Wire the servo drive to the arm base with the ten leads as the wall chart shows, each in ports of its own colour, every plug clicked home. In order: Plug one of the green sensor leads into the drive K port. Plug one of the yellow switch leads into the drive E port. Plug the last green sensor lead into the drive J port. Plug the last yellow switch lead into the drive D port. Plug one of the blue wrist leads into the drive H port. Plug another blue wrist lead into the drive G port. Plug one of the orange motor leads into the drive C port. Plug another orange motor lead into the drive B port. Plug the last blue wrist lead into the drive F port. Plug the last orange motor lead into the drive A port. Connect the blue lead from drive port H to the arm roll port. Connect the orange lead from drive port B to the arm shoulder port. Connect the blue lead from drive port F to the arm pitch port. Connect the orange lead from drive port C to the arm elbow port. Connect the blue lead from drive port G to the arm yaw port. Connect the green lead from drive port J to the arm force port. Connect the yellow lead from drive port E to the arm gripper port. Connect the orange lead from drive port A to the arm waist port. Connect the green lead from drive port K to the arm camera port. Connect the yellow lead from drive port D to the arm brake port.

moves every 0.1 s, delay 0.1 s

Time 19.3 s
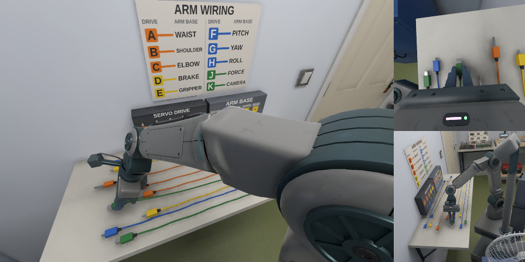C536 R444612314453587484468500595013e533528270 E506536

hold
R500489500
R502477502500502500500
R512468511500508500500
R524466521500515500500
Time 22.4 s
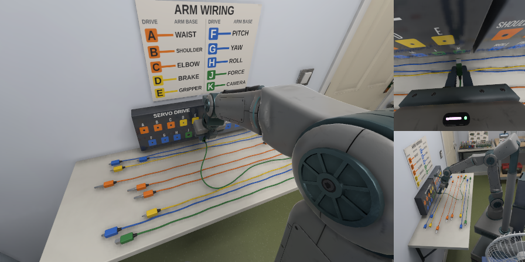C536 R509604383483587546594501534013e540528274 E506536

R498500509
R497500509
R497500508
R497500509
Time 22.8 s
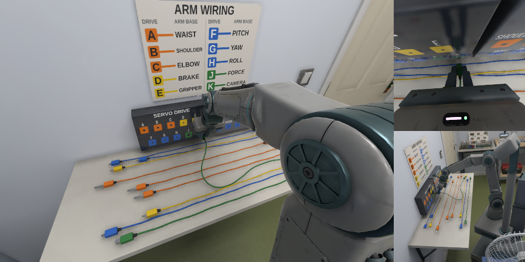C536 R508604387483588545594501534013e538528278 E506536

R496499512
R495500513
R495500514
R496500512
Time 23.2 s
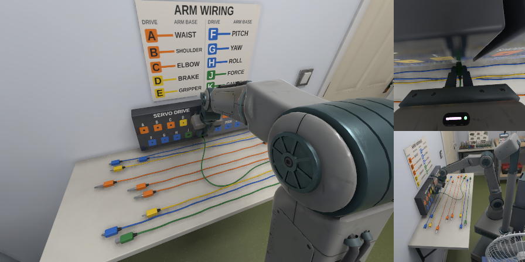C536 R507604391483588544594501534013e536529283 E506536

R496500510
R497500508503501501500
hold
hold
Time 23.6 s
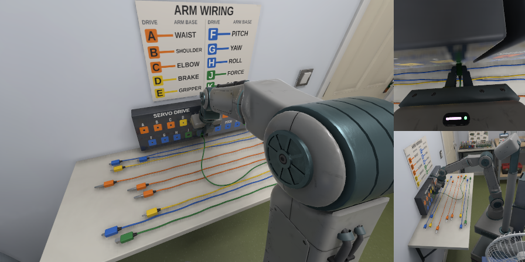C536 R507604391484588544594501533013e536529283 E506536

R498500504
R500500500502500501513
hold
R500500500
